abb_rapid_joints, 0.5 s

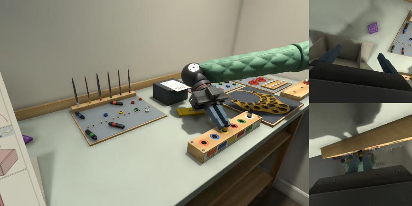R joints 70 55 -88 108 132 -104 71, 542 -245 54, -85 23 -47, -26 -97 0, 13. L joints 91 53 -82 97 91 -98 44, 818 332 237, 0 0 -100, 0 -100 0, 110. Torso joints 617. Base. Camera 297 182 349, 73 -52 -45, -58 -81 -1
T_ROB_R: MoveAbsJ [70.2,55.2,-87.7,107.6,132.3,-103.6,70.6], vmax, fine, tool0;
T_ROB_R: g_MoveTo 13.3;
T_ROB_L: MoveAbsJ [91.1,52.6,-82.3,96.7,91.4,-98.2,44.2], vmax, fine, tool0;
T_ROB_L: g_MoveTo 110.0;
Set_torso [617.4];
Set_base [0.0,0.0,0.0];

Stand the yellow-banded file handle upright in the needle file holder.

T_ROB_R: MoveAbsJ [70.3,55.2,-87.8,107.6,132.0,-103.6,70.8], vmax, fine, tool0;
T_ROB_R: g_MoveTo 24.8;
